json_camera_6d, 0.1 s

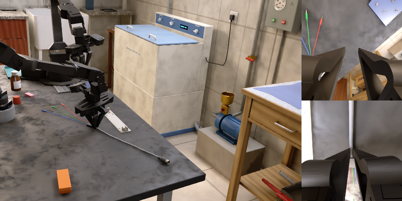R -202 90 1162, -10 86 50, -61 34 -71, 5. L -284 -139 1359, 8 92 37, 43 -37 82, 24. Camera 1346, 7 -92 -37
{"right": {"position": [-0.202, 0.090, 1.162], "rotation": [0.783, 0.376, -0.496, -0.614, 0.341, -0.711], "gripper": 0.005}, "left": {"position": [-0.284, -0.139, 1.359], "rotation": [-0.899, -0.098, 0.428, 0.432, -0.370, 0.823], "gripper": 0.024}}

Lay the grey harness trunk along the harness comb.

{"right": {"position": [-0.202, 0.090, 1.162], "rotation": [0.783, 0.375, -0.496, -0.614, 0.341, -0.712], "gripper": 0.000}, "left": {"position": [-0.284, -0.139, 1.358], "rotation": [-0.899, -0.098, 0.427, 0.432, -0.370, 0.823], "gripper": 0.024}}
